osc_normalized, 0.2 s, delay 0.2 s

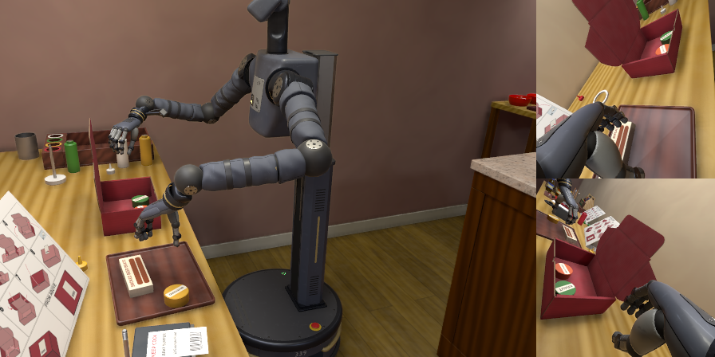R 583 -174 933, 23 30 -93, 56 74 38, 36, tips 15 21 124, 21 72 126, 4 73 126, -13 73 121, -27 75 109. L 500 431 880, 1 -1 -100, -74 67 -2, 76, tips 15 -2 124, 21 -92 126, 4 -93 125, -12 -93 122, -28 -94 107. Base. Camera 554 1522 1480, -28 -88 -37, -96 29 2

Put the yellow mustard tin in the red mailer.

[0.000, 0.000, 0.000, 0.000, 0.000, 0.000, 0.25, 0.000, 0.000, 0.000, 0.000, 0.000, 0.000, 0.000, 0.000, 0.000, 0.000, 0.000, 0.000, 0.000, 0.000, 0.000, -0.028, 0.298, -0.034, 0.005, 0.006, 0.133, -0.58, 0.000, 0.000, 0.000, 0.000, 0.000, 0.000, 0.000, 0.000, 0.000, 0.000, 0.000, 0.000, 0.000, 0.000, 0.000, 0.000, 0.000, 0.000]
